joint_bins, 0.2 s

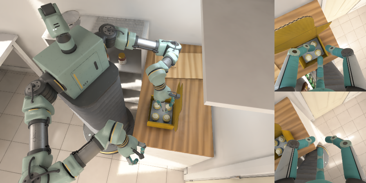R joints 97 40 -97 122 98 -94 -125, 513 -145 268, 42 6 -91, -46 -84 -27, 33, tips 0 -25 147, 21 12 147, -22 12 147. L joints 70 37 -61 126 111 -133 -112, 491 145 268, 41 -6 -91, 47 -84 27, 34, tips 0 25 147, 21 -13 146, -22 -12 146. Torso joints 494. Base. Camera 602 -230 1099, -31 38 -87, 79 61 -2

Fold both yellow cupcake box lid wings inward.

128 128 128 129 128 128 129 60 128 128 128 128 128 128 128 128 128 128 128 128 129 128 128 128 61 128 128 128 128 128 128 128 128 128 128 127 127 131
